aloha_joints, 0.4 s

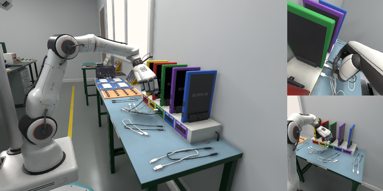R joints -20 18 82 -73 104 95, 664 43 162, 29 -4 -96, -13 -99 0, 0, tips 24 55 155, 26 74 157, 10 64 89, -14 61 79, -31 59 72. Torso joints 272. Base. Camera 150 -748 452, 47 83 -30, 88 -48 2
[-0.341, 0.312, 1.430, -1.266, 1.810, 1.662, 0.00, 0.024, 0.055, 0.155, 0.026, 0.074, 0.157, 0.010, 0.064, 0.089, -0.014, 0.061, 0.079, -0.031, 0.059, 0.072, 0.272, 0.000, 0.000, 0.000]

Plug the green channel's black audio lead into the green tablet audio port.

[-0.337, 0.314, 1.409, -1.275, 1.821, 1.642, 0.00, 0.026, 0.068, 0.148, 0.029, 0.062, 0.150, 0.009, 0.064, 0.089, -0.014, 0.061, 0.080, -0.031, 0.059, 0.071, 0.272, 0.000, 0.000, 0.000]
